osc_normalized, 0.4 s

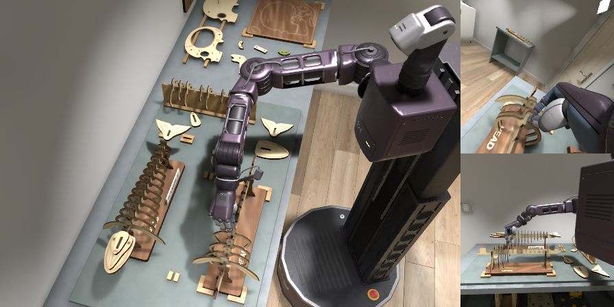R 523 133 194, -9 22 -97, 52 84 14, 0, tips 14 33 104, 15 44 106, 5 38 52, -8 36 47, -18 35 42. Base. Camera 637 659 1289, -12 -57 -81, -98 21 0

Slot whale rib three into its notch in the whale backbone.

[-0.006, -0.003, -0.046, 0.000, 0.000, 0.000, 1.00, 0.000, 0.000, 0.000, 0.000, 0.000, 0.000, 0.000, 0.000, 0.000, 0.000, 0.000, 0.000, 0.000, 0.000, 0.000, 0.000, 0.000, 0.000]
